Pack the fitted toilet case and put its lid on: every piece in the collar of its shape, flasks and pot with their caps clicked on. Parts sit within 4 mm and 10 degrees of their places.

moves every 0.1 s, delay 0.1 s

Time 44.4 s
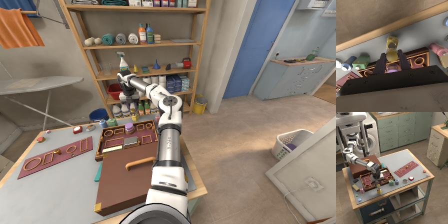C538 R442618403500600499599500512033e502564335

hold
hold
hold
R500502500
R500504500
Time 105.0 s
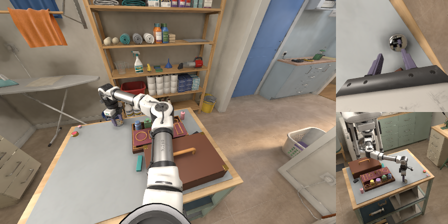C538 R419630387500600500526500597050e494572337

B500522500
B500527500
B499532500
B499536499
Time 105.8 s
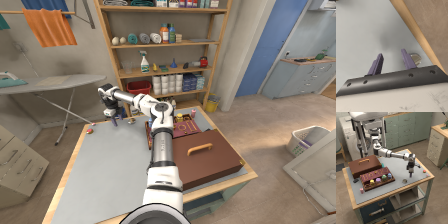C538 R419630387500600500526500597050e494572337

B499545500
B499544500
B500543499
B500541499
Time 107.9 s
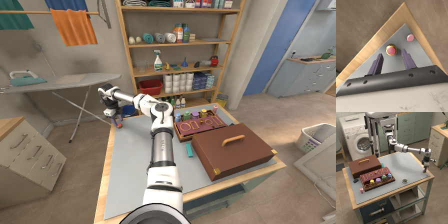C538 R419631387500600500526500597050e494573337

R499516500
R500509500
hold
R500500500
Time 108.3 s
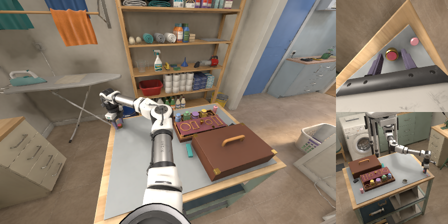C538 R419637387500600500525500597050e494576337

R500500500500500500472
hold
hold
hold
hold
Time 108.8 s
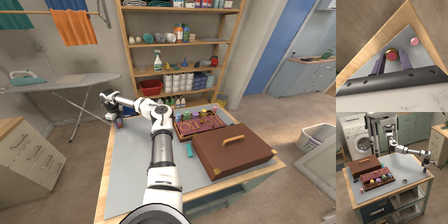C538 R419637387500600500525500597034e494576337

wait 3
R500489500
R502477500500501500500
R510462500
R519456499500502500500
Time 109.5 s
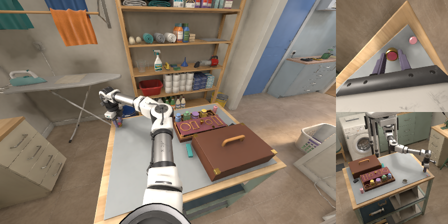C538 R419633387500600500525500597033e494574337

R532456499
R541462499500502500500
R549470500
R552476499499502500500
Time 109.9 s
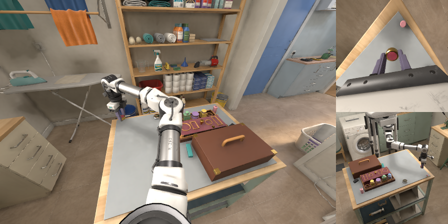C538 R430616387500600500527500596033e505565335

R555482499
R556486499500502499500
R557489499500502499500
R557491499
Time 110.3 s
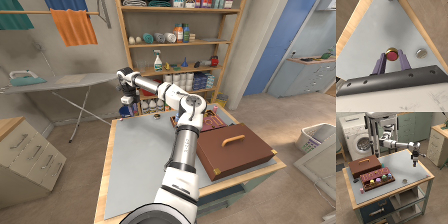C538 R452608386500600500530500595033e523560330

R558494499499501500500
R558496499500502500500
R558497499500502500500
R558498499500502500500
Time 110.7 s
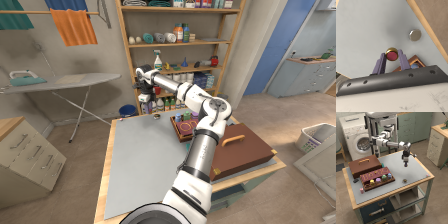C538 R476605385500600500532500595033e540559322

R558499499
R558500499500502499500
R558500499500502499500
R557500499500502500500
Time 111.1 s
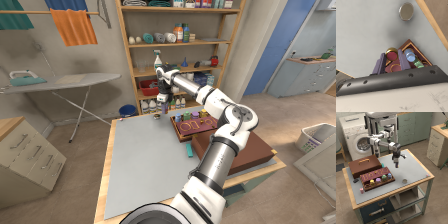C538 R500604385500600500534500594033e553560313

R558500500500502500500
R558500500
R558500500500502499500
R558500499
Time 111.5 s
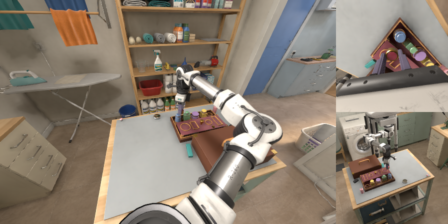C538 R523604384500600500537500593033e562561304

R558500499500502500500
R558500499500502500500
R557504499
R554511500500502499500
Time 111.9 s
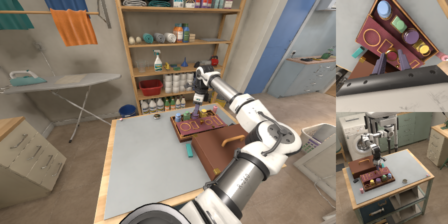C538 R547604383499600500539500592033e568562297

R544525500
R531535500500502500500
R517535500
R507526500
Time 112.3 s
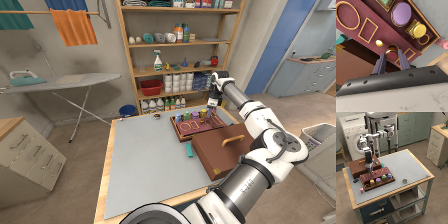C538 R565613383500600500541500591033e571567293

R501514500
hold
hold
hold
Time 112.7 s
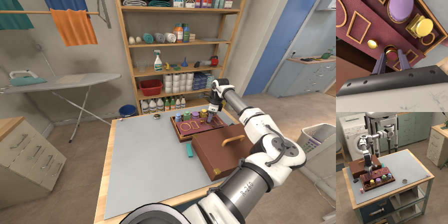C538 R567620382500600500542500591033e572570293

R499501500
R499503498
R499504497
R499505497
R499505498
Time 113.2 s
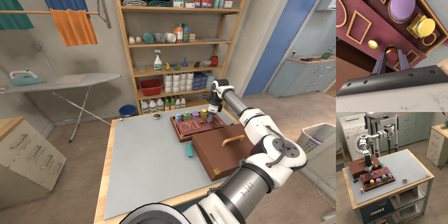C538 R566621382500600500541500591033e572571292

R500506499
R500505500e501508499
R500504500e501507499
Re500501500
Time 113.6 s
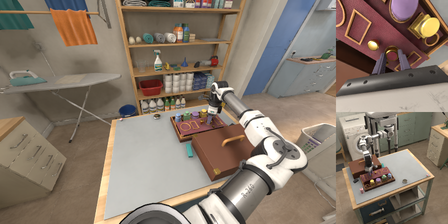C538 R566624381500600500542500591033e573572292

hold
hold
R500501500500500500510
R500500500500500500509
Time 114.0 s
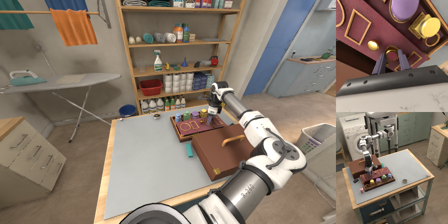C538 R566624381500600500542500591033e573572292

hold
hold
R500498500
R499488501
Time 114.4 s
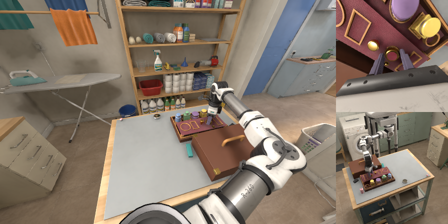C538 R566624381500600500542500591042e573572292

R494477502
R479471507
R462473512
R449480517
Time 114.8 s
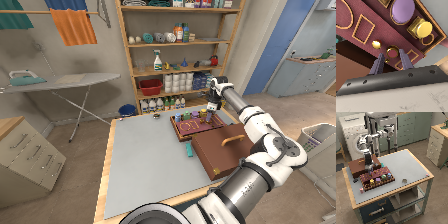C538 R563616383500600500542500591042e571569293

R445487518500500500509
R443492518
R443496518500500500518
R443498519
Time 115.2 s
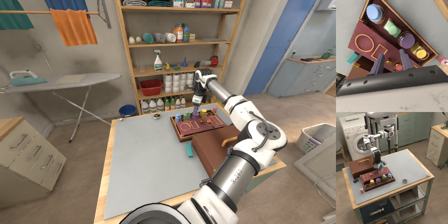C538 R542610390500600500542500591042e563565303

R443499519500500500521
R442501519
R442503518
R443506518
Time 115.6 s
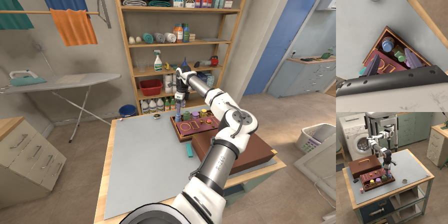C538 R518609398500600500542500591069e551564315

R444510518
R445516518
R449522517
R456531515
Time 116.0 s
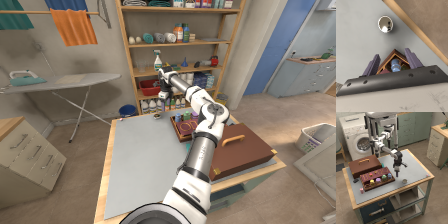C538 R495613406500600500542500591069e536565326

R466537511
R480535507
R492526503
R499514501
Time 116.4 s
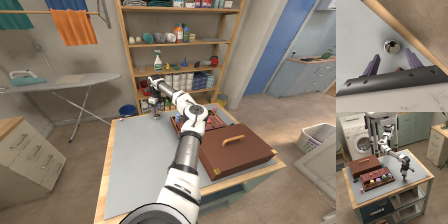C538 R481627410501600500542500591069e525572332

hold
hold
R500500500
R500507500
R501514500
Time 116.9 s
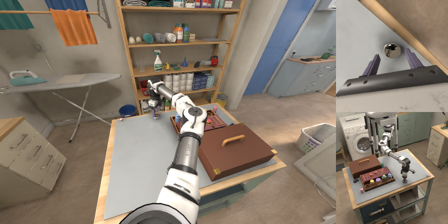C538 R481630411500600500542500591069e525574332

R501517500
R500515499
R499509499
R500504500
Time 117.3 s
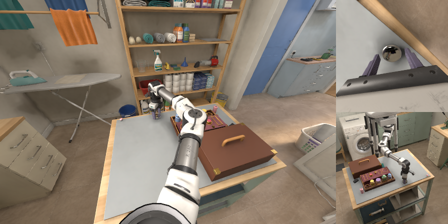C538 R481636411500600500542500591069e525577332

hold
R500500500500500500472
hold
hold
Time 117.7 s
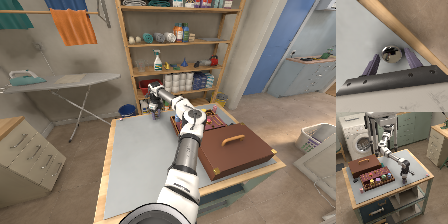C538 R481637411500600500542500591069e525577332

hold
hold
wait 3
R501489500
R502476499
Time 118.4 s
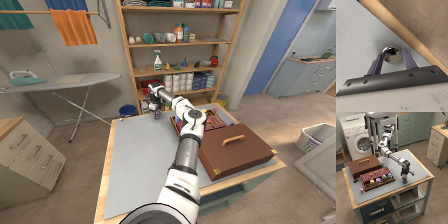C538 R481637411500600500541500591052e525577332

R506460495
R512453490
R523453483e526479486
R531461475e535485482
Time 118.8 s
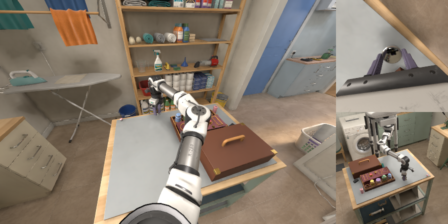C538 R483623409500600501541499591052e528570330

R539473469e544488474
R543482466e546491470
R546491464
R547497463
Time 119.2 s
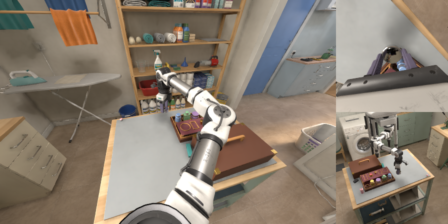C538 R498611397500600501541499591052e545565320

R547503463
R546507463
R543513466
R538518470
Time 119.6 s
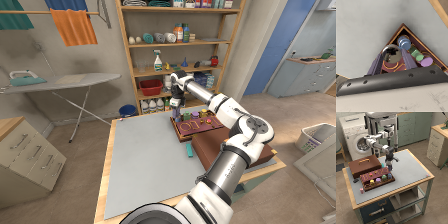C538 R516611382500600501542499591052e562565305

R526521479
R514520489
R505513496
hold
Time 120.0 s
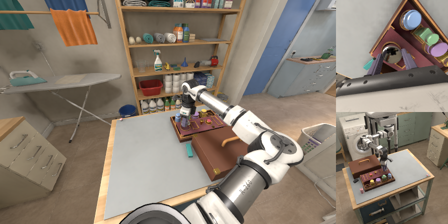C538 R527619373500600500541500591052e571569294

R500500500
hold
hold
R500502499
R500504498
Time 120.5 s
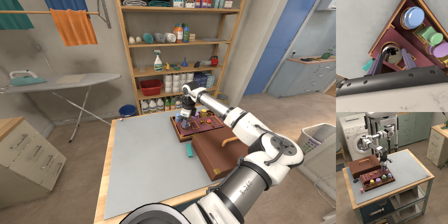C538 R528620373500600500542500591052e571570294

R500506498
R499506498
R499506499
R500506500
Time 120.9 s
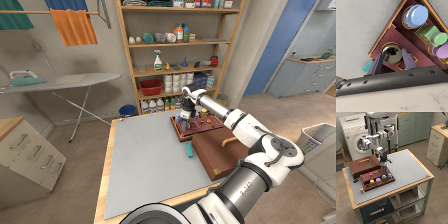C538 R528623372500600500542500591052e571571293

hold
R500502500
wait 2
R500500500500500500510
R500500500500500500509
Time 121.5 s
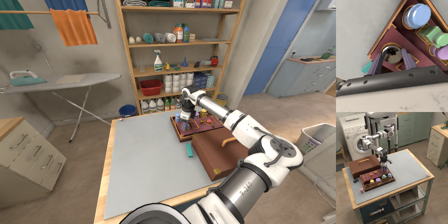C538 R528624372500600500542500591052e572572293

hold
hold
hold
R498493500
R494484501500501500500
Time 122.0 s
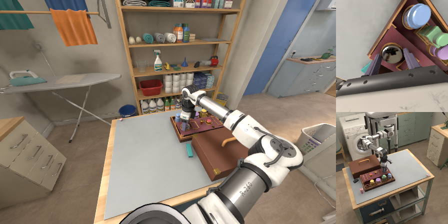C538 R528624372500600500542500591061e572572293

R479482506500502500500
R462486510500503500500
R450491513500504500500
R447494514500505500491
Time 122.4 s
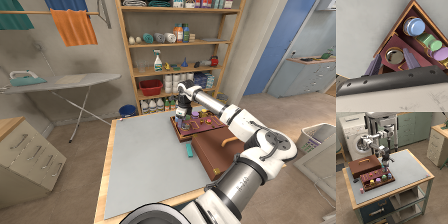C538 R520618374500600500544500590061e568568298

R446497515500505500500
R445498515500505500482
R445498515500505501500
R445499514500505501478
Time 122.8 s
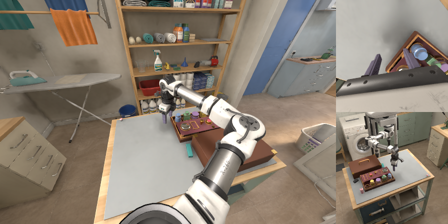C538 R498616380500600500550500587057e556566312

R445500514500504500500
R445500515501504500500
R445500515501505500500
R446500515501505500500
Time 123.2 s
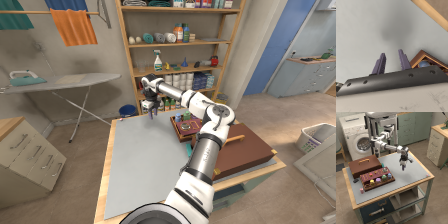C538 R475616387500600500555500583035e540565324

R445501515500505500500
R445502515500504500500
R445504514500504500500
R446506515501505501500
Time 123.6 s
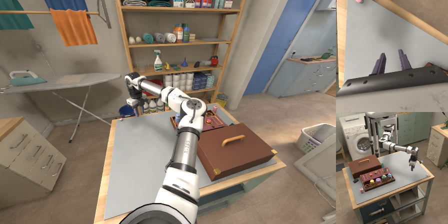C538 R453616393500600499561500579035e519565332

R446508515501505501500
R447511515501505500500
R450517513500504500500
R455522512500504500500
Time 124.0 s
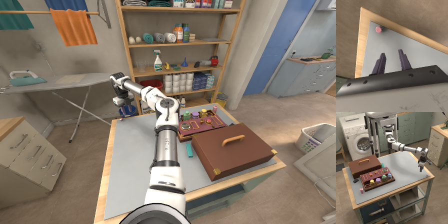C538 R431619399500600500566500575035e496567336

R469524509501503500500
R483522506501503500500
R495514503
R499506501
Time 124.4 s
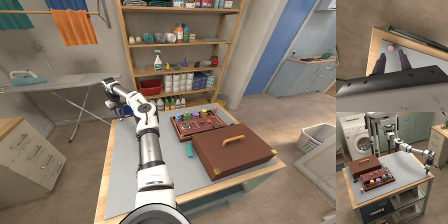C538 R418628403500600500570500571035e478573335

hold
hold
R499509501
R499518501
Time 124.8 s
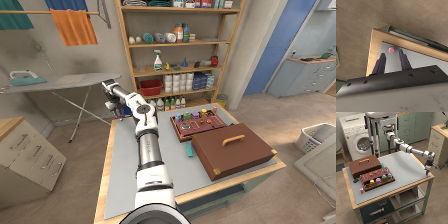C538 R417630403500600500570500571035e477573336

R499522500
R500518500
R500511500
hold
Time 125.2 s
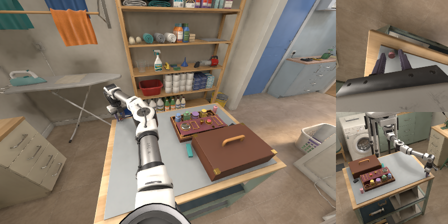C538 R417638403500600500570500571035e477577336

hold
R500500500500500500473
hold
hold
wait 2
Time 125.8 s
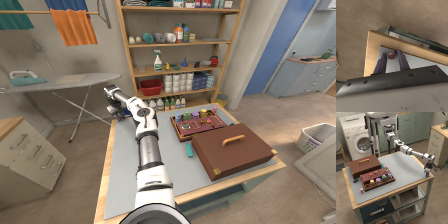C538 R417638403500600500570500571023e477578336

hold
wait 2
R500489500
R502476500
R508461501
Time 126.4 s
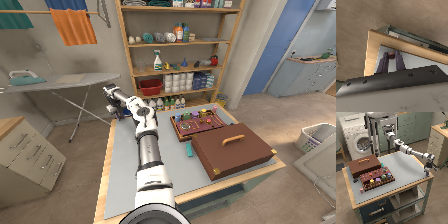C538 R417635403500600500570500571018e477577336

R516455501
R528455503
R540462503
R550473504
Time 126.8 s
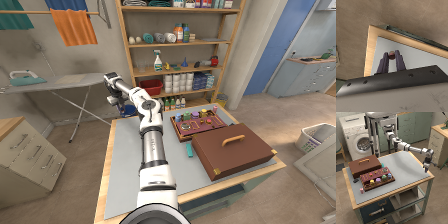C538 R425618404500600501570500571018e483568336

R554482505
R557490506
R558496505
R558500505e543502495
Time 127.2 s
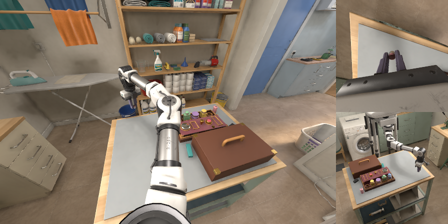C538 R447611406500600500570500571018e501564336

R557502505e541505493
R555504506
R551506505
R539508504
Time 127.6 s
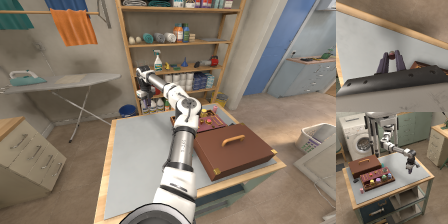C538 R470612407500600500570500571018e518565333

R525510502
R512507501
hold
hold
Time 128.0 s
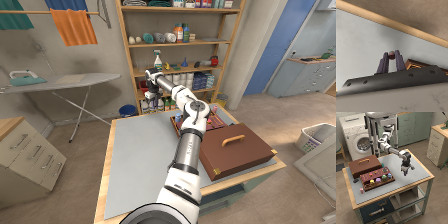C538 R479615408500600500570500571018e525566331

hold
B500499500
B500496500
B499493500
B498489500
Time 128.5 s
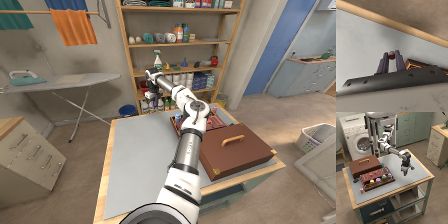C538 R479615408500600500570500571018e525566331

B498484500
B498480500
B498477500
B497474500
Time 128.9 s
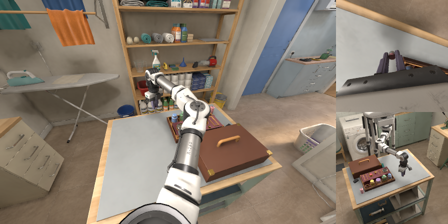C538 R479615408500600500570500571018e524566331

B496470500
B496467500
B496464500
B495462500
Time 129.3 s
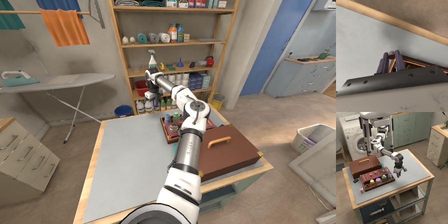C538 R479615408500600500570500571018e523566331

B495459500
B495457500
B495455500
B494454500
